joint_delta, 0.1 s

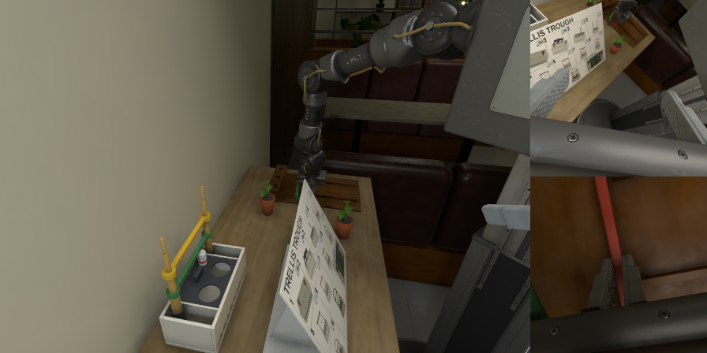R joints 11 72 -103 75 -18 -18 52, 4 -692 15, -29 -29 -91, -70 71 0, 11. L joints 71 38 -54 126 -65 27 -90, 359 52 517, -36 -76 -54, -93 26 25, 110. Torso joints 918. Camera 768 121 695, -48 -73 -49, -84 54 0

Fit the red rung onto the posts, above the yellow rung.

R510547505572491469488489 L500501500501500500500500
